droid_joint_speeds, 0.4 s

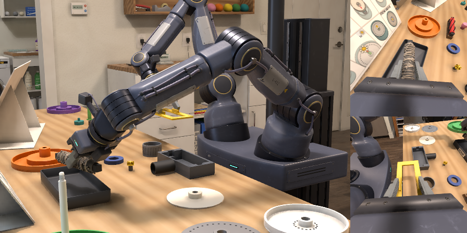R joints 13 4 -1 129 38 62 52, 306 -121 936, 0 81 -58, 100 0 0, 53. L joints 7 57 3 54 31 62 85, 685 121 877, 23 -73 -64, -95 -30 0, 32. Torso joints 421. Base. Camera 1005 1186 1188, -48 -86 -19, -87 49 -1

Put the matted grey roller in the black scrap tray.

[0.00, 0.00, 0.00, 0.00, 0.00, 0.00, 0.00, 0.61, 0.00, 0.07, -0.01, -0.12, -0.01, 0.05, 0.02, 1.00, 0.000, 0.000, 0.000, 0.000]
